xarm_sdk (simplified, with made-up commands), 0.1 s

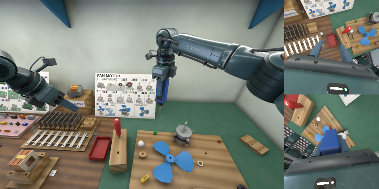R 568 -59 319, 0 0 -100, 86 -51 0, 42. L 449 287 319, 44 -25 -86, -50 -87 0, 56. Base. Camera 119 5 585, 84 4 -54, 5 -100 0
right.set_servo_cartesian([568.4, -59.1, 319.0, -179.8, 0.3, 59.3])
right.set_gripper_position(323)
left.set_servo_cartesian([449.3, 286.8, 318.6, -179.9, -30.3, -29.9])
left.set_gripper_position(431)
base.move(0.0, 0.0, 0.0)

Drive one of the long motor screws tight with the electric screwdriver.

right.set_servo_cartesian([553.5, -102.0, 321.0, -179.8, 0.3, 52.3])
right.set_gripper_position(247)
left.set_servo_cartesian([448.9, 286.5, 318.8, -179.8, -30.3, -29.9])
